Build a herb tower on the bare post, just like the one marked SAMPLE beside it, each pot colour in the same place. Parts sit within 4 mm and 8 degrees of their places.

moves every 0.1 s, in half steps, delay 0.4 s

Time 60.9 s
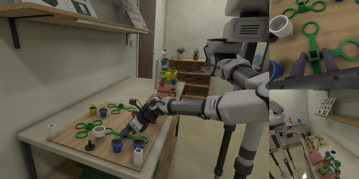C517 R488600407436572527538499592040e584528329

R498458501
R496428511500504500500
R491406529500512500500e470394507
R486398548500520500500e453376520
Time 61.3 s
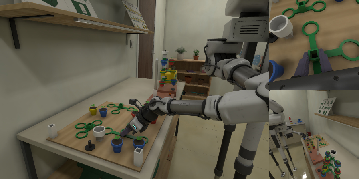C517 R488600407436572527538499592024e584528329

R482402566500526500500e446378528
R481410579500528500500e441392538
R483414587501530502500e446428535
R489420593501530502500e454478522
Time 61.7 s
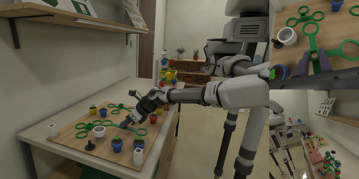C517 R488588409437572529541499591024e582515329

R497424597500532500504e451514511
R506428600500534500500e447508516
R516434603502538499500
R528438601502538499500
